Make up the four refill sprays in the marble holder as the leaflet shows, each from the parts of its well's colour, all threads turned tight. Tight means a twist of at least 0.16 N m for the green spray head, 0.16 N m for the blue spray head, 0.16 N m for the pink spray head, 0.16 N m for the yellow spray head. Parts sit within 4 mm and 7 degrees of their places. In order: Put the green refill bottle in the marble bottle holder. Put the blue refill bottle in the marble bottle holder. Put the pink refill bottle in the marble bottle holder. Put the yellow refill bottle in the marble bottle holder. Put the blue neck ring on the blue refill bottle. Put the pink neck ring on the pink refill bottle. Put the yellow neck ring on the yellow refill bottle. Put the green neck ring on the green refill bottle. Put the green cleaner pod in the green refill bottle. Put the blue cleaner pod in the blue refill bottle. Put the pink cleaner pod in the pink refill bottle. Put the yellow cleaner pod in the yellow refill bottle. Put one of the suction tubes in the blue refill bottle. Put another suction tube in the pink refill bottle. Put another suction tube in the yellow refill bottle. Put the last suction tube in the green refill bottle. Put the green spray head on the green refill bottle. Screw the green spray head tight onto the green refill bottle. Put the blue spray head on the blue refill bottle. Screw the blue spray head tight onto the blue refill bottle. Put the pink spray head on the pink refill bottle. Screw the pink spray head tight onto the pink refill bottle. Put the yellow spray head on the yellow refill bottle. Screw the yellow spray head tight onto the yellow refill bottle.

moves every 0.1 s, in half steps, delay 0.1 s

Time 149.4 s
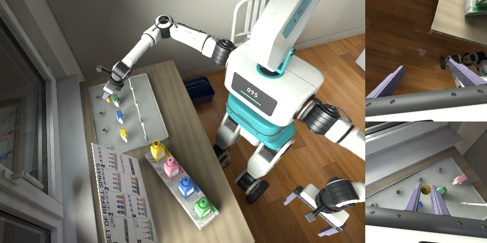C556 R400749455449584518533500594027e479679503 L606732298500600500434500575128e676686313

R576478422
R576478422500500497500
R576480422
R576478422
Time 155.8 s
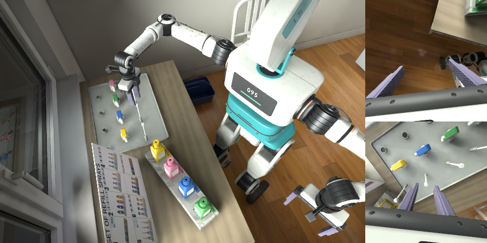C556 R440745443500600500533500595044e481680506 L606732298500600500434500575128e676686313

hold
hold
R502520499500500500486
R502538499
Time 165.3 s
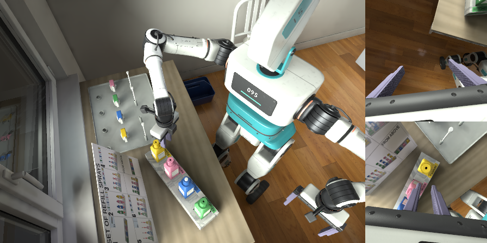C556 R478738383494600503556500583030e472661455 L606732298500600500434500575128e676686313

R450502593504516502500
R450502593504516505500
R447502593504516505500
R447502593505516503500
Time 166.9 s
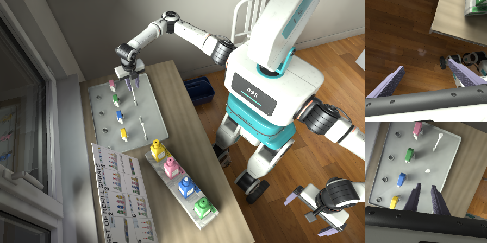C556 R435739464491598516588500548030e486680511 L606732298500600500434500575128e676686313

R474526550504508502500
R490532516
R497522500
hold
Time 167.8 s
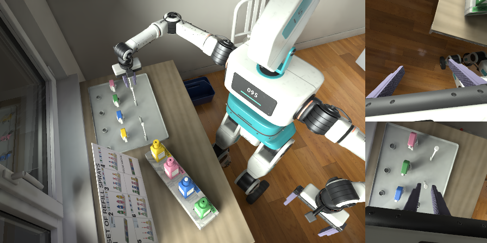C556 R430746472491598519590500544030e488683514 L606732298500600500434500575128e676686313

R500534500
R500524500
R500512500
R500504500
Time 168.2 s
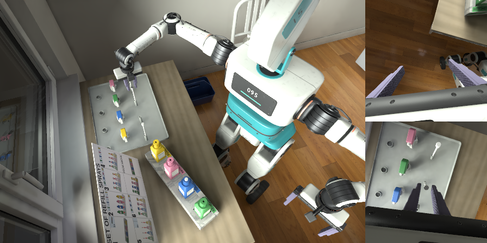C556 R430752472491598519590500544030e488683514 L606732298500600500434500575128e676686313

hold
hold
R500500500500500500470
hold
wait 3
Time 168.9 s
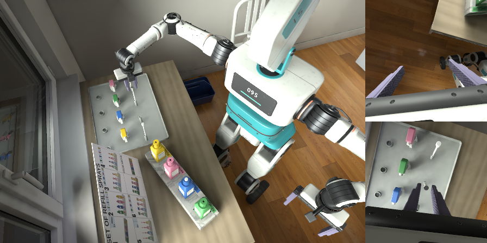C556 R430753472491598519590500544022e488683514 L606732298500600500434500575128e676686313

hold
R500496500
R500474500
R500450500
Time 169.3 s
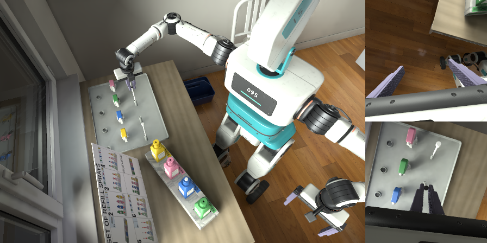C556 R430752472491598519590500544013e488683514 L606732298500600500434500575128e676686313

R500436500
R502432499
R504428492
R510426484
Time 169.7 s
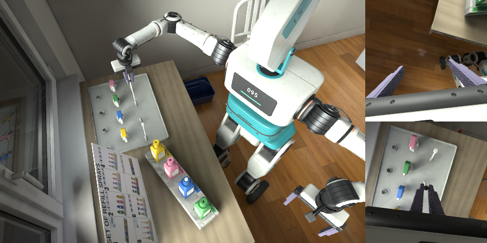C556 R430738472491598518590500544013e488682514 L606732298500600500434500575128e676686313

R517428468e488468479
R524434451e483460473
R535444432e478460464
R543460417
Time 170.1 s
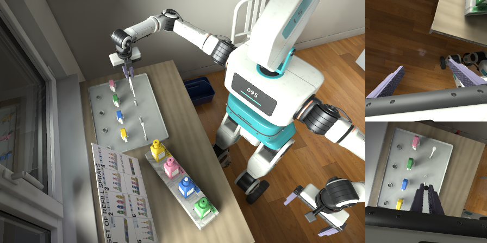C556 R434722463490598519590500544013e485676510 L606732298500600500434500575128e676686313

R547470409
R547472406
R549474405
R549474405
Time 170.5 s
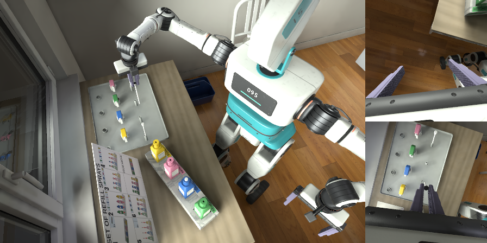C556 R446714441490598520590500544013e478665496 L606732298500600500434500575128e676686313

R549474405499500498500e488448432
R549474405e495440429
R547472406e499446423
R547474406499500498500e499458420
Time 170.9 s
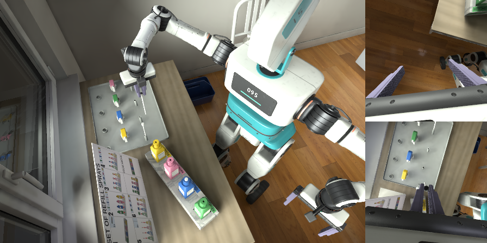C556 R455709422491598520590500544013e476656484 L606732298500600500434500575128e676686313

R549474405e508456418
R549476405e518450415
R549474405e522458414
R547472406
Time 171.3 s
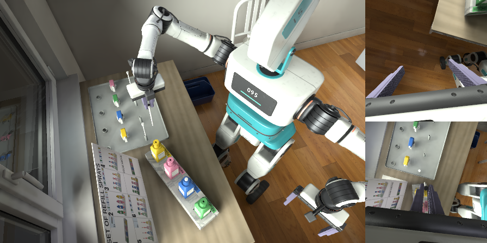C556 R466704401491598520590499544013e478646465 L606732298500600500434500575128e676686313

R547474406
R547474406
R549476405
R548478408
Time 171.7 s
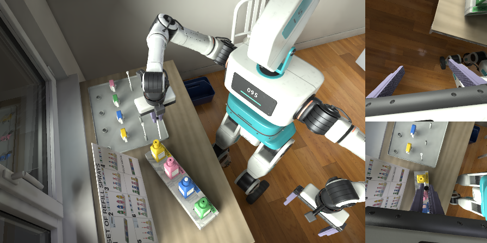C556 R476697380492598520590499544013e484641444 L606732298500600500434500575128e676686313

R545496416499500498500e542500419
R535518429
R518534459
R507538486
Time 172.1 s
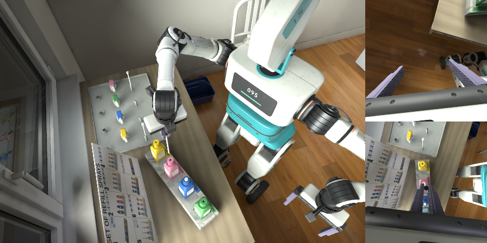C556 R485700363492598520590498543013e492642424 L606732298500600500434500575128e676686313

R500524500
R498508501
hold
R500500500
R500502500
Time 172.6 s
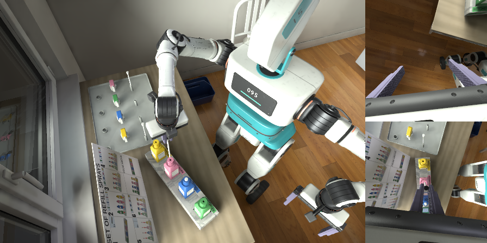C556 R485703362492598519590498544013e491643425 L606732298500600500434500575128e676686313

R501512494
R502520490
R502518493
R502514499
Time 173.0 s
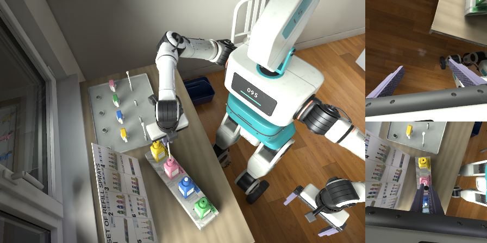C556 R486706361492598519590498544013e491644423 L606732298500600500434500575128e676686313

R500514500
R498516501
R500512500
R500504500
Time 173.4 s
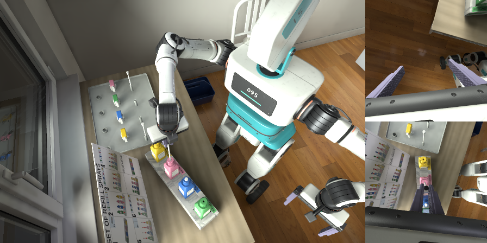C556 R486709361492598519590498544013e490646423 L606732298500600500434500575128e676686313

hold
hold
R500524500
R500550500
R500570500
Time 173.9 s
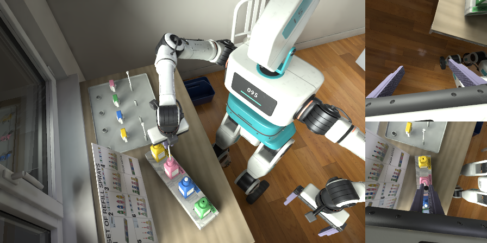C556 R486713361492598519590498544013e489647423 L606732298500600500434500575128e676686313

R500580500
R500584500e486528496
R500582500e490528490
R500576500e490530490
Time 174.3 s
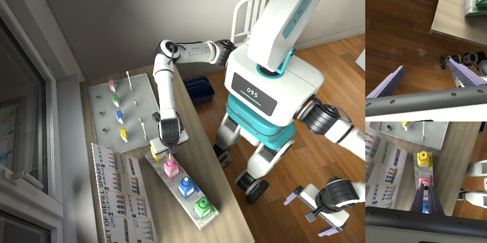C556 R486730361492598520590498544013e486653423 L606732298500600500434500575128e676686313

R500570500
R500552500
R500532500
R500514500
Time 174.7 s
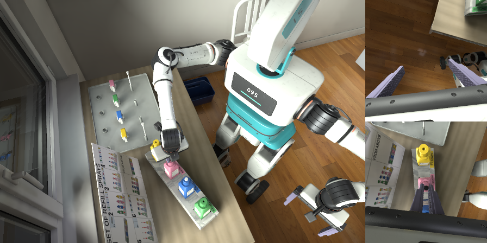C556 R486744361492598519590498544013e484659421 L606732298500600500434500575128e676686313

hold
hold
hold
R500498500500498500517
hold
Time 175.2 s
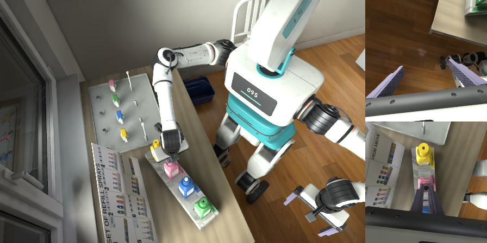C556 R486745361492598519590498544013e484660421 L606732298500600500434500575128e676686313

hold
hold
hold
hold
R500486500
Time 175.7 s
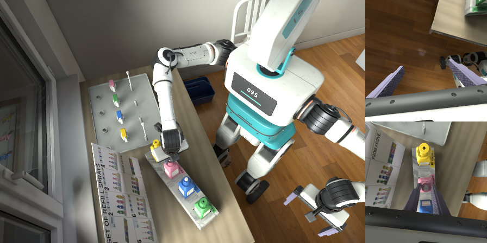C556 R486744361492598519590498544030e484660421 L606732298500600500434500575128e676686313

R498460501500502500500
R488452523500506500500
R470470561500514500500
R457488590501518502500
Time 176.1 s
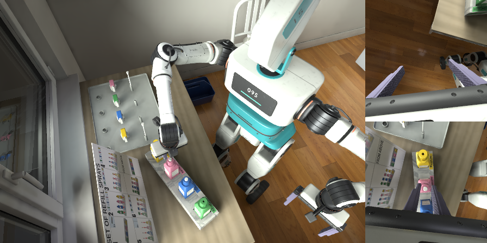C556 R483737368493598519592499540030e481656428 L606732298500600500434500575128e676686313

R454498598500520500500e467486589
R454502598502522499500e473490593
R454502598502522499500
R452502599503522500500
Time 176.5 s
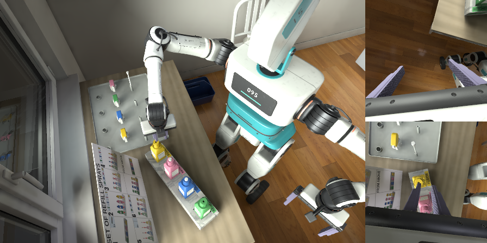C556 R474737387496598520596499526030e476654444 L606732298500600500434500575128e676686313

R452502599501520502500
R454502598500520500500
R454504598502522499500
R454504598503522500500
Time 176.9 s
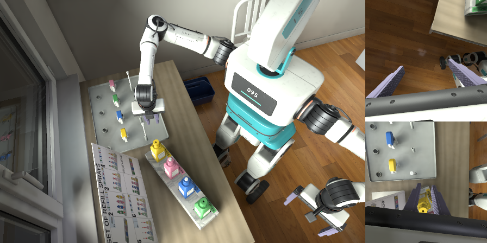C556 R464737409499598520599499510030e473656466 L606732298500600500434500575128e676686313

R454502598503520500500e505534587
R453500596501520502500e510536585
R451502598501522502500e517528577
R454502598503520500500
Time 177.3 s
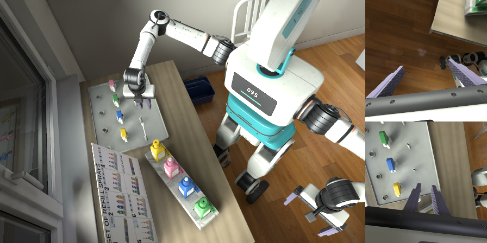C556 R453738430502598520600499494030e475663486 L606732298500600500434500575128e676686313

R454502598503520500500
R453502596501520502500
R453502596501520502500
R454502598501522502500
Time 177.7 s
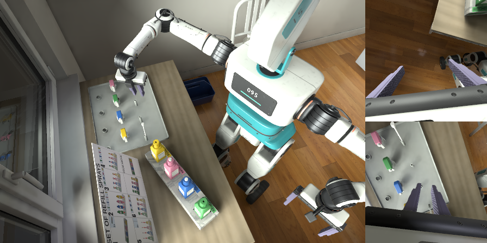C556 R443738452505598520598499478030e480670501 L606732298500600500434500575128e676686313

R454502598501522502500
R451502598503520500500
R450502596503520500500
R453502596501520502500
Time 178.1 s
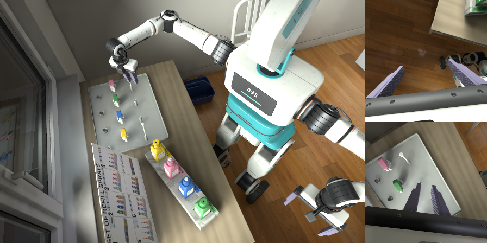C556 R433739474509598519593499463030e484677509 L606732298500600500434500575128e676686313

R453502596501522502500
R451504595501520502500
R452508592503518503500
R462518570503514503500
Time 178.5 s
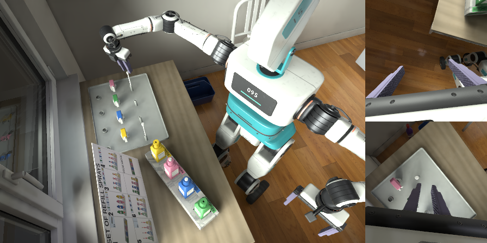C556 R423740495511598517586499448030e486679511 L606732298500600500434500575128e676686313

R480530532501508502500
R492530506
R497514500
hold
